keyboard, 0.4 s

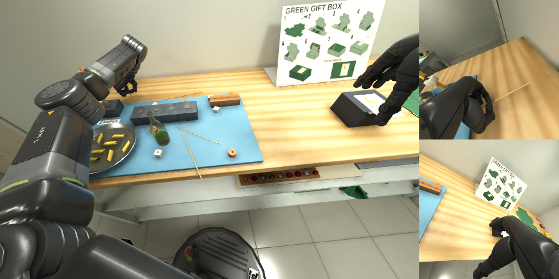R 302 181 228, 0 100 0, 34 0 94, 96, tips 15 -12 123, 21 106 124, 4 106 125, -13 107 122, -28 104 102. L -402 374 584, -7 98 17, 93 0 36, 0, tips 17 -38 106, 19 -51 108, 6 -44 69, -10 -40 61, -21 -39 56. Base. Head 20 43. Camera 395, -4 79 61, 100 6 0

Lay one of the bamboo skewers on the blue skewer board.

L> r5 thumb 1 -1 -1 middle 0 -1 -3 ring 0 -1 -3 little -1 -1 -4
